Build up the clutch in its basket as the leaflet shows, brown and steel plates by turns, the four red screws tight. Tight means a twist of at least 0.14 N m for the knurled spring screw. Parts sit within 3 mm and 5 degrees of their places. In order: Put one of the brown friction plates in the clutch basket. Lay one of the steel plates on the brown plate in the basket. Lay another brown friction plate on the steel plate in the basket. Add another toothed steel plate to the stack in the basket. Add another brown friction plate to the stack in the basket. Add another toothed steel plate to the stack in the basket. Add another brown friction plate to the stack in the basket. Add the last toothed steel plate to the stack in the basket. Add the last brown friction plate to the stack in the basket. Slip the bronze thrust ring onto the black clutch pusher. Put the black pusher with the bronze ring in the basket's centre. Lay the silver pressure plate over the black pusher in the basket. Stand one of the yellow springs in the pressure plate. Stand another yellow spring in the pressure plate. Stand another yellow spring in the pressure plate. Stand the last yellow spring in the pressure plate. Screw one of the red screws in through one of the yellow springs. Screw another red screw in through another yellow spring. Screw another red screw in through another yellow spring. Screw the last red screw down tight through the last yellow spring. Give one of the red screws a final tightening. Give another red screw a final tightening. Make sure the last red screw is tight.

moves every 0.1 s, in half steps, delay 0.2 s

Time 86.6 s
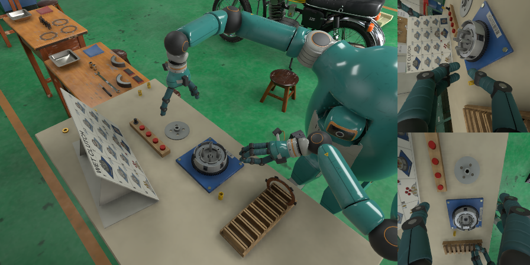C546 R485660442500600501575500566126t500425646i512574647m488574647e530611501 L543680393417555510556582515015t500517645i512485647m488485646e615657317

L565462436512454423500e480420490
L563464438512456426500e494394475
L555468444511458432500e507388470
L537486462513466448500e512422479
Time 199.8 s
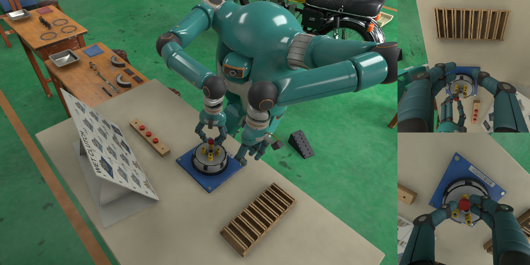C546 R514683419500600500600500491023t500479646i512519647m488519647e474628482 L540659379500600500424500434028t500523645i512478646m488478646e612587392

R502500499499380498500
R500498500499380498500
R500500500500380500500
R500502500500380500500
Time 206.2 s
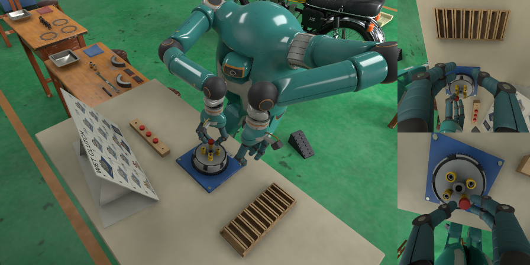C546 R514683418500600500409500542023t500479645i512520646m488519647e476633482 L540659379500600500424500434028t500523645i512478646m488478646e612586392

R500500500500380500500
R500500500500380500500
R501500502502380499500e497488500
R498500501502380499500
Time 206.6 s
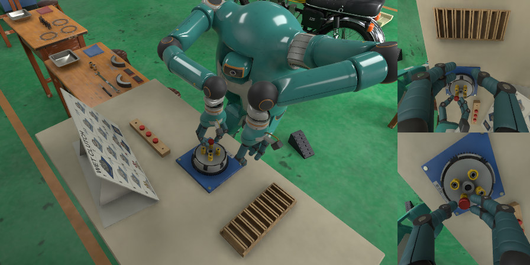C546 R514683419500600500408500462023t500480645i512520646m488519647e475631482 L540659379500600500424500434028t500523645i512478646m488478646e612586392

R498498501500380500500
R500498500500380500500
R500500500500380500500
R497502500502380499500e498492501
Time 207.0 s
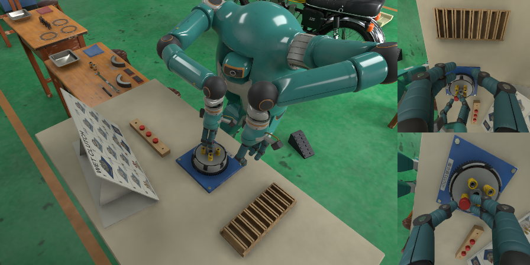C546 R514683419500600500471500404023t500480645i512520646m488519647e474630482 L540659379500600500424500434028t500523645i512478646m488478646e612587392

R497500500502380499500
R499498498502380499500
R500500500500380500500
R500500500500380500500
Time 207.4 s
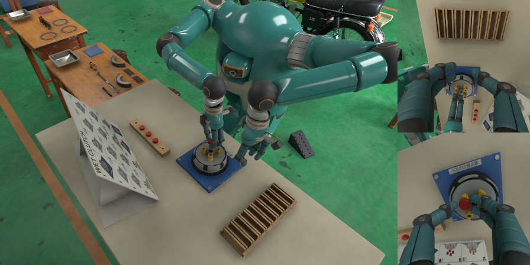C546 R514683419500600500556500417023t500480645i512520646m488519647e474628482 L540659379500600500424500434028t500523645i512478646m488478646e612586392

R499500498500380500500e500492500
R499500498502380499500
R499500498500380500500
R502500499500380500500
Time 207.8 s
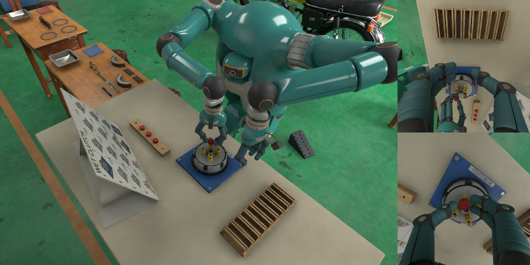C546 R514683419500600500600500491023t500480645i512520646m488519647e474628482 L540659379500600500424500434028t500523645i512478646m488478646e612586392

R502500499500380500500e500492500
R500500500502380499500
R500500500502382499500
R500502500500382500500
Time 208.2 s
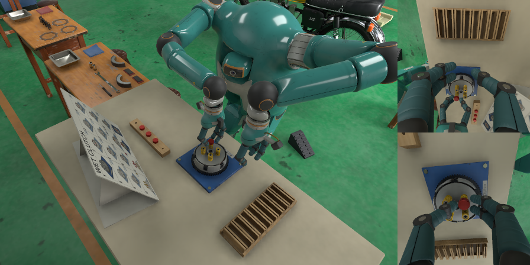C546 R514683419500600500570500571023t500480645i512520646m488519647e475627482 L540659379500600500424500434028t500523645i512478646m488478646e612586392

R500502500500406500500
R500500500500452500500
hold
hold
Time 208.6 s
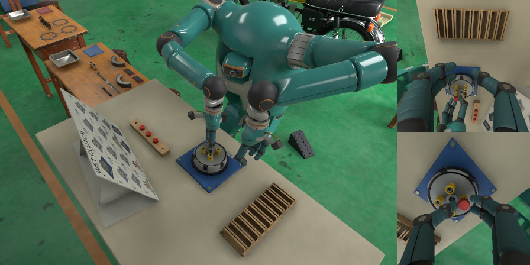C546 R514684418500600500497500600023t500480645i512520646m488519647e475627482 L540659379500600500424500434028t500523645i512478646m488478646e612586392

R500500500
Rt500504500i500495500m500495500
hold
Rt500504500i500495500m500495500
Rt500499500i500495500m500495500
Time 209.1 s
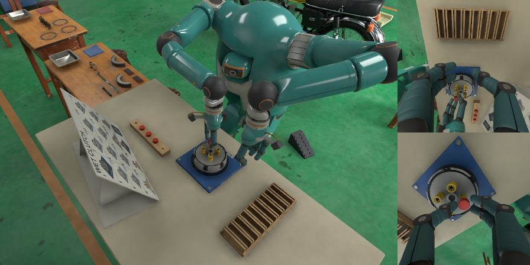C546 R514684418500600500491500600021t500480645i512519647m488519647e475627482 L540659379500600500424500434028t500523645i512478646m488478646e612586392

Ri500495500m500495500
Ri500495500m500499500
Rt500501500i500499500m500499500
Rt500509497i500495497m500493497
Rt500516494i500489495m500487495
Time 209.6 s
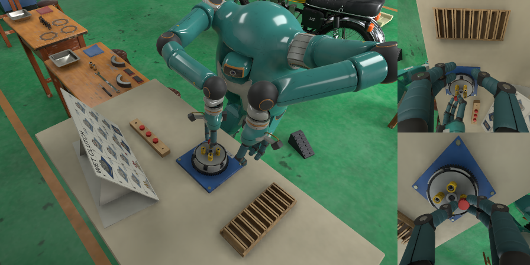C546 R514683419500600500492500600015t500481646i512512647m488513647e475627482 L540659379500600500424500434028t500523645i512478646m488478646e612586392

hold
R500500500500526500500t500514494i500489496m500488495
R500500500500574500500e500496500
R500500500500606500500
R498500501500618500500t500515494i500489496m500488495
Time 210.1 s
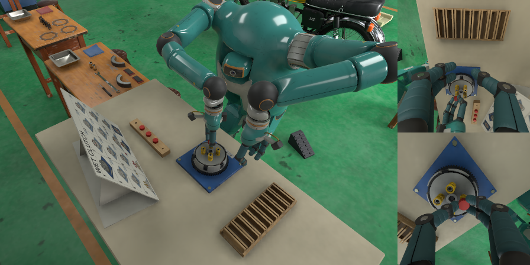C546 R514684419500600500506500600011t500484645i512511646m488512646e475627482 L540659379500600500424500434028t500523645i512478646m488478646e612586392

R498500501500620500500t500517493i500487495m500486494
R498500501500620500500t500519492i500486494m500485494e498498501
R498500501498620501500t500520491i500485493m500484493
R500500503500620503500
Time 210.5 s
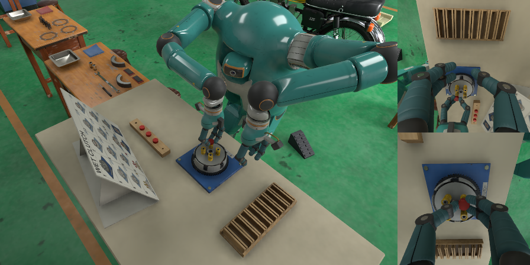C546 R514684419500600500580500560010t500484645i512511646m488512646e474628482 L540659379500600500424500434028t500523645i512478646m488478646e612586392

R500500503500620500500
R501500502500620500500e500502500
R501500502500620500500
R501500502500620500500
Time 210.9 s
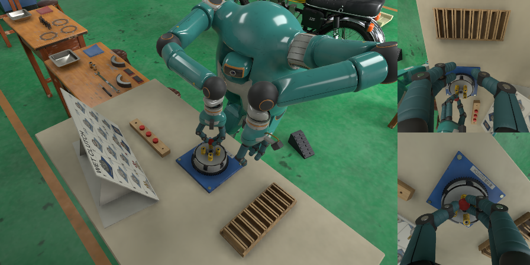C546 R514684419500600500597500477010t500484645i512511646m488512646e474628482 L540659379500600501424500434028t500523645i512478646m488478646e612586392

R501500502500620500500
R501500502500620500500e500500500
R501500502500620500500
R501500502501620502500
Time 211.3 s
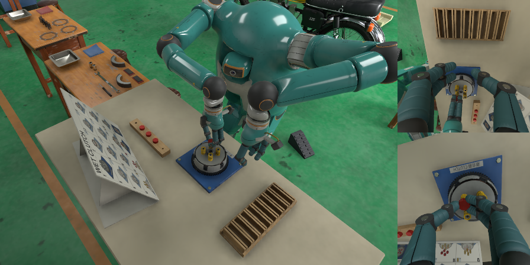C546 R514684419500600500544500410010t500484645i512511646m488512646e474629482 L540659379500600500424500434028t500523645i512478646m488478646e612586392

R501500502500620500500
R501500502500620500500
R501500502500620500500e502502499
R503500500501620502500
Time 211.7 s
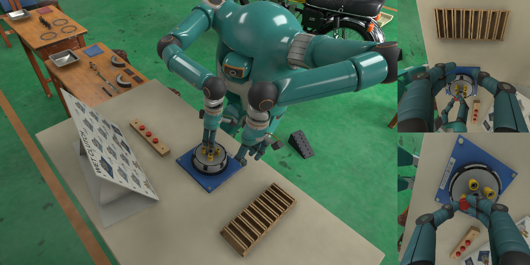C546 R514684419500600500458500409010t500484645i512511646m488512646e475630482 L540659379500600501424500434028t500523645i512478646m488478646e612586392

R503500500500620500500
R503500500500620500500
R500500500500618500500e502504499
R500500500500618500500
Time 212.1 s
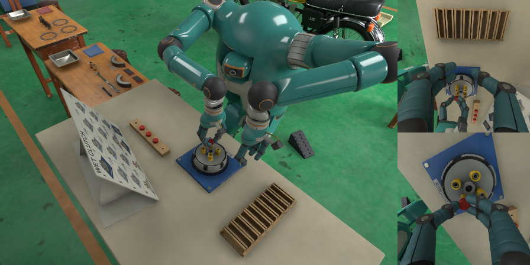C546 R514684419500600500403500475010t500484645i512511646m488512646e475631482 L540659379500600500424500434028t500523645i512478646m488478646e611586392

R500500500500594500500
R501500502500548500500
hold
hold
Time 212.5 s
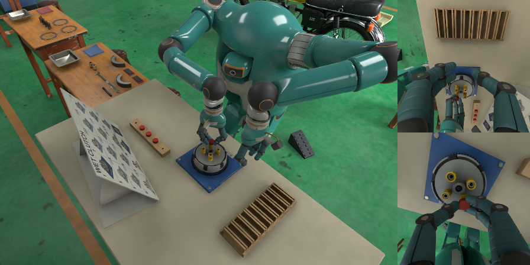C546 R514684418500600500412500547010t500484645i512511646m488512646e475633482 L540659379500600500424500434028t500523645i512478646m488478646e611586392

Rt500515494i500489496m500487495
R501498502t500505498i500496498m500496498
Rt500499500i500501500m500501500
Rt500498500i500502500m500502500
Rt500497500i500503500m500503500
Rt500497500i500503500m500503500
Ri500503500m500503500
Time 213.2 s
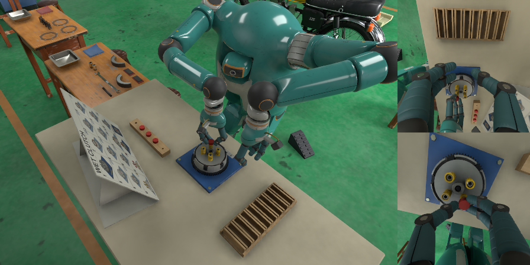C546 R514684419500600500413500548015t500482645i512514646m488514647e475633482 L540659379500600500424500434028t500523645i512478646m488478646e612586392

Rt500500499
Rt500501500
Ri500502500m500503500
R499500498500492500500t500500501i500502500
R500498500500452500500i500502500
R501500502500408500500t500499500
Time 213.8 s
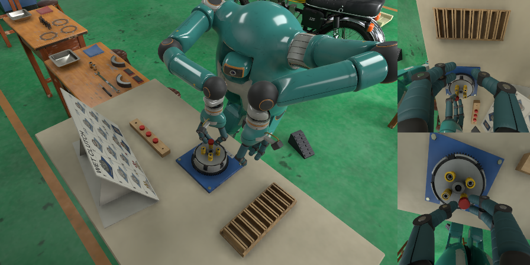C546 R514684419500600500412500548019t500480645i512517647m488517647e475633482 L540659379500600500424500434028t500523645i512478646m488478646e612586392

R500500500500386500500
R500500500500380500500e497486500
R500500500500380500500
R500500500500380500500
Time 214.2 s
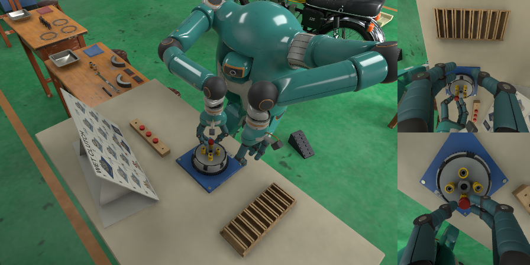C546 R514684419500600500400500494022t500480645i512519647m488519647e475632482 L540659379500600500424500434028t500523645i512478646m488478646e612586392

R501500502502380499500
R500500503502380499500
R498500501502380499500e496490501
R498500501500380500500
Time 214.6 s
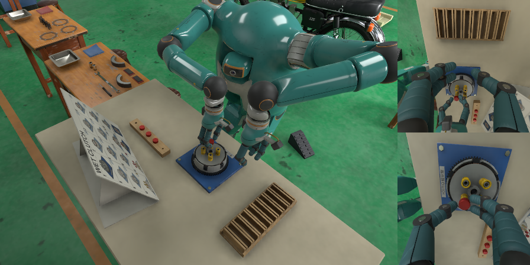C546 R514684419500600500442500419022t500480645i512519647m488520647e475630482 L540659379500600500424500434028t500523645i512478646m488478646e612586392

R499500498500382500500
R499498498502380499500
R497500500502380499500
R498500501499380498500e498492501
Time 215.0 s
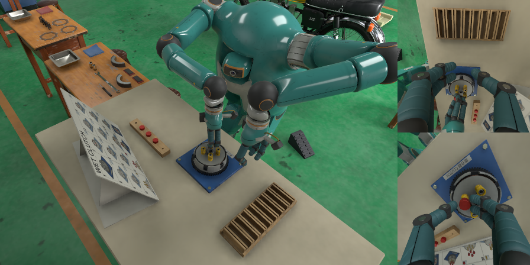C546 R514684419500600500525500403022t500480645i512519647m488520647e474629482 L540659379500600500424500434028t500523645i512478646m488478646e612587392

R500500500500380500500
R499500498500380500500
R499504498502380499500
R499500498502382499500
